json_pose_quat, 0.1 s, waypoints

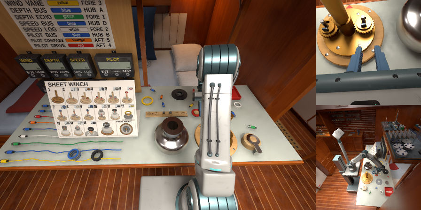R 446 -102 91, -70 0 -71, 0 100 0, 24. Base. Head -1 47. Camera 3 149 647, 68 -1 -73, -1 -100 0
{"arm": {"position": [0.446, -0.102, 0.091], "rotation": [0.380, 0.000, -0.925, 0.002], "gripper": 0.024}, "base": [0.000, 0.000, 0.000], "head": [-0.014, 0.823]}

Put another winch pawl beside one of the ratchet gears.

{"arm": {"position": [0.486, -0.016, 0.082], "rotation": [0.379, 0.000, -0.925, 0.000]}, "base": [0.000, 0.000, -0.001]}
